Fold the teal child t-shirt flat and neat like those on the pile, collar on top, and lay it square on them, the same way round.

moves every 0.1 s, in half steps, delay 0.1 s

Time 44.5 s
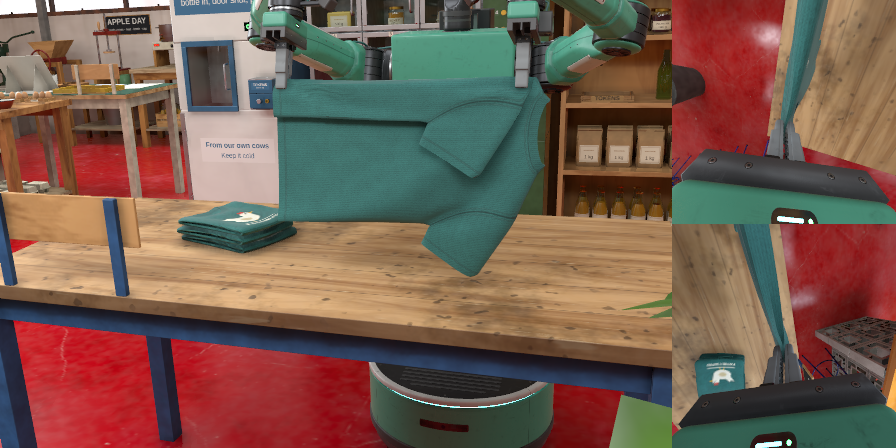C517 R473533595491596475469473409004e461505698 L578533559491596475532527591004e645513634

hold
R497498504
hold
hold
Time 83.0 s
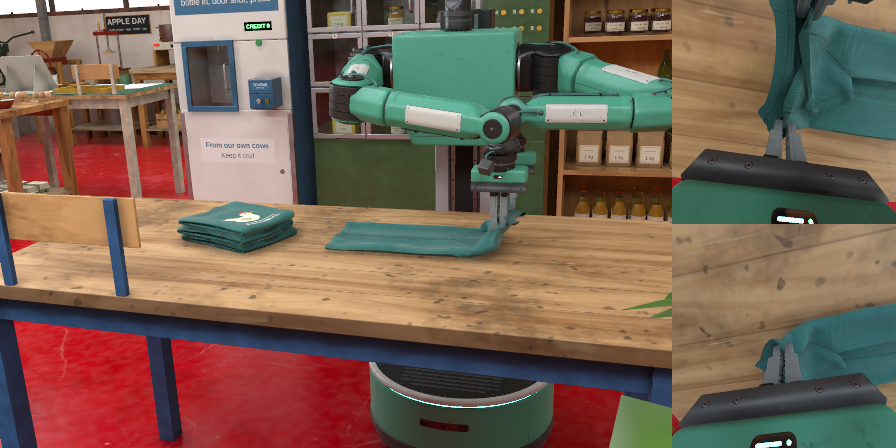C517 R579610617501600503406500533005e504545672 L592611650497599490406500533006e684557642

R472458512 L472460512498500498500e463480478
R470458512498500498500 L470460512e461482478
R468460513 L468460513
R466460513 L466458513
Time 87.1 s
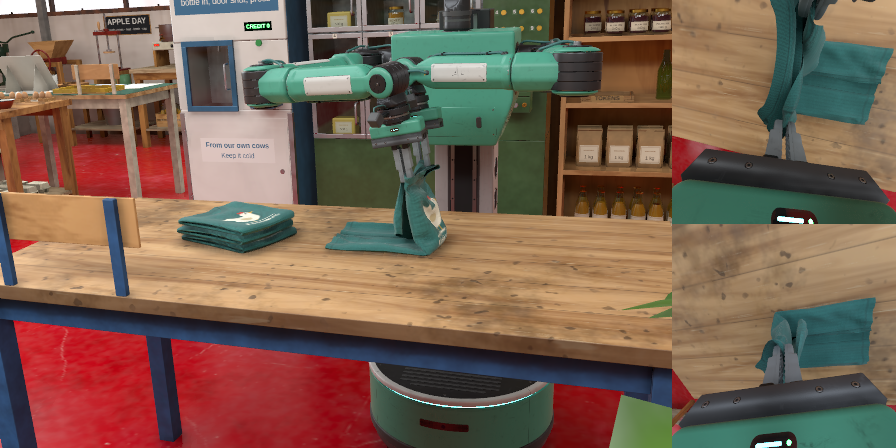C517 R533589633517598498407517533004e453540696 L545589666513598485407517532006e620533632

R466512513497500495500 L467512515499500496500e454466513
R467514515497500495500 L468512513497500495500e451476515
R467514515499500496500 L468514513497500495500
R466516513499500496500 L468516513499500496500
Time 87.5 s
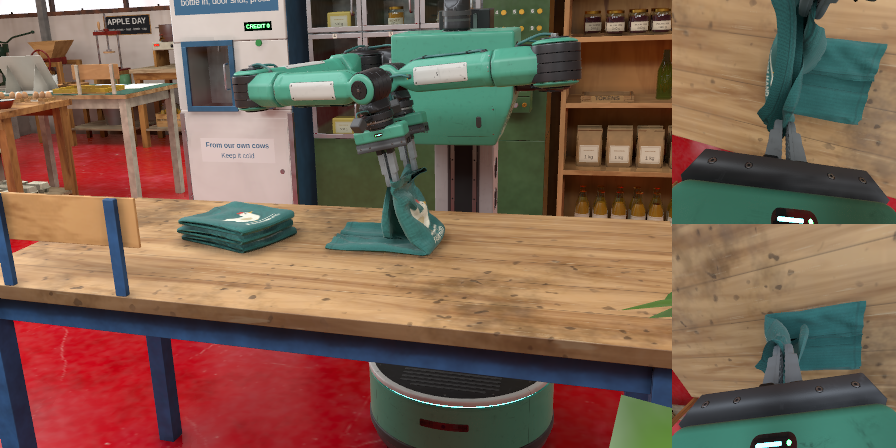C517 R525592636521598496408521532004e447543703 L538592668517597483408522532006e610529635

R466518511499500494500 L466516513499500496500
R468518511499500494500 L468518513499500496500
R470518514497500495500 L470520514499500496500
R470520514497500495500 L472522514499500494500
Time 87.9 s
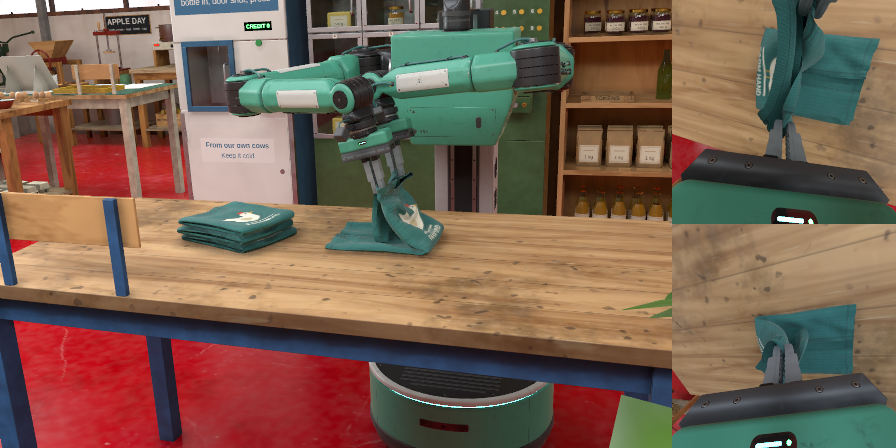C517 R518596639525597495409525532004e441546710 L531596671520596482408525532006e601531638

R472522512497500493500 L472522514497500493500
R472524512499500494500 L472522512497500493500
R472524512499500494500 L472522512497502495500
R474524510499500494500 L474524510499502496500
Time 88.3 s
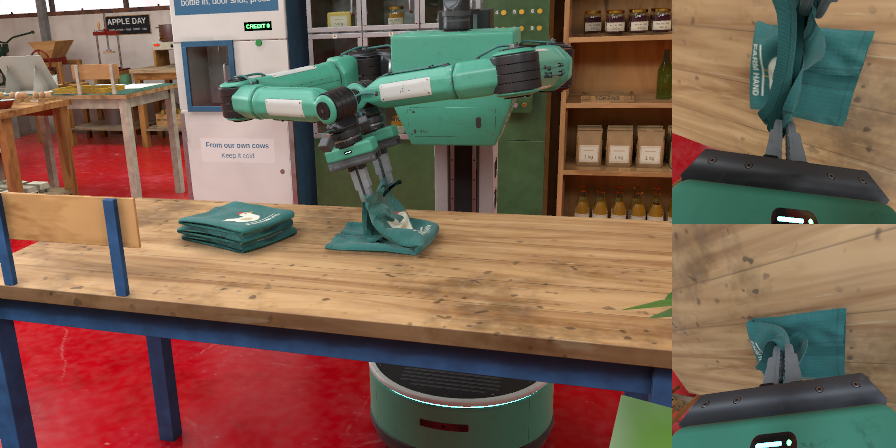C517 R512602641529595493410530532004e437550716 L525601673525595480410530531006e592534642

R476524511497500493500 L476524511499500496500
R478524509497500495500 L478526511499500494500
R478524509497500495500 L480524509497500495500
R481524507499500494500 L480524509497500495500
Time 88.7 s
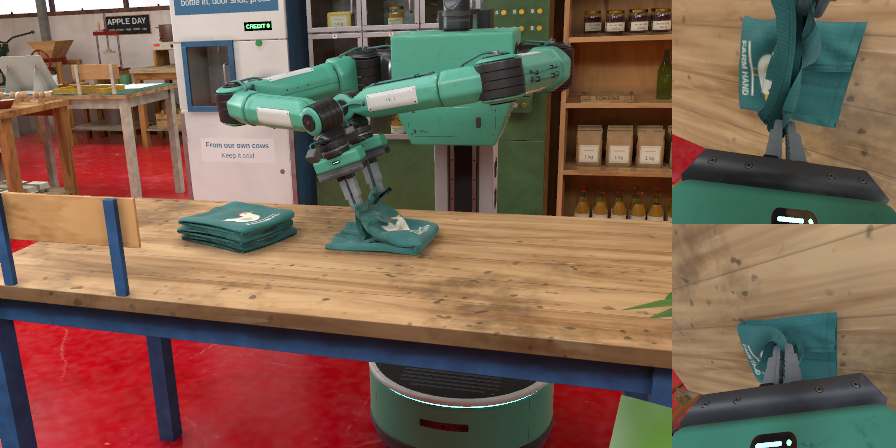C517 R506607643533594491411534531004e433553723 L520607675529593479411534531006e585538646

R483524508499500494500 L482524510
R485524508499500496500 L483524508499500496500
R485522508497500495500 L485522506
R487520506497500495500 L487522508498500498500e477508517
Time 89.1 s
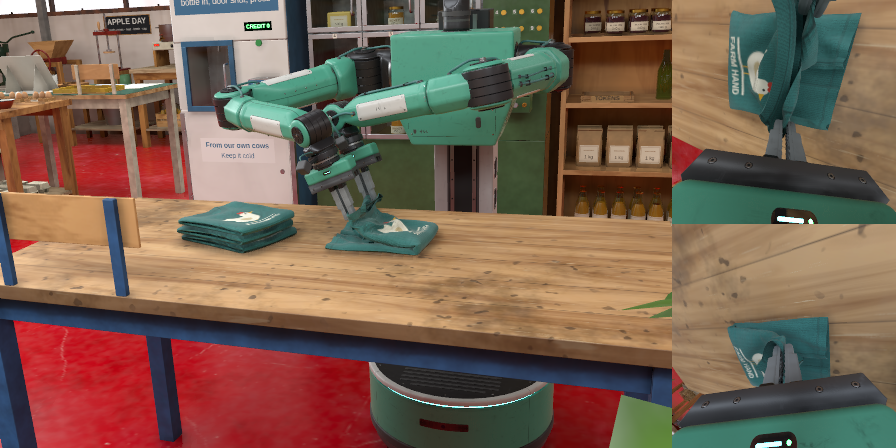C517 R503612644537592491413538530004e432556727 L515612676532592478412537530006e579541649

R489520504499500496500 L489522508
R489518504499500496500 L489520506500500498500
R491518505499500496500 L491518505500500498500
R493514505 L493514503
